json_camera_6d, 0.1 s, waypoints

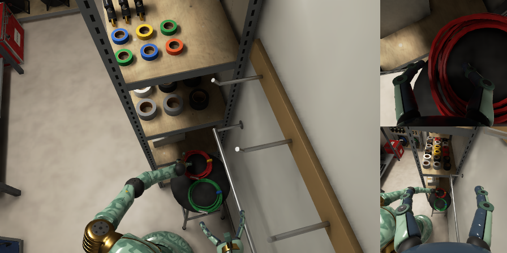R 76 219 644, -13 -58 80, 96 -29 -5, 83, tips 0 -50 96, 0 49 97. L -28 191 1509, 14 -12 98, 97 21 -12, 52, tips 0 32 97, 0 -31 97. Camera 1579, -1 -44 -90
{"right": {"position": [0.076, 0.219, 0.644], "rotation": [-0.263, -0.762, -0.592, 0.955, -0.291, -0.050], "gripper": 0.083, "thumb": [0.000, -0.050, 0.096], "index": [0.000, 0.049, 0.097]}, "left": {"position": [-0.028, 0.191, 1.509], "rotation": [0.198, -0.970, -0.143, 0.970, 0.215, -0.116], "gripper": 0.052, "thumb": [0.000, 0.032, 0.097], "index": [0.000, -0.031, 0.097]}}

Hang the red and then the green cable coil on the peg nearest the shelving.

{"right": {"position": [0.075, 0.218, 0.644], "rotation": [-0.267, -0.764, -0.587, 0.953, -0.301, -0.043], "gripper": 0.083, "thumb": [0.000, -0.049, 0.096], "index": [0.000, 0.049, 0.097]}, "left": {"position": [-0.028, 0.191, 1.510], "rotation": [0.197, -0.970, -0.144, 0.970, 0.214, -0.116], "gripper": 0.052, "thumb": [0.000, 0.032, 0.097], "index": [0.000, -0.032, 0.097]}}
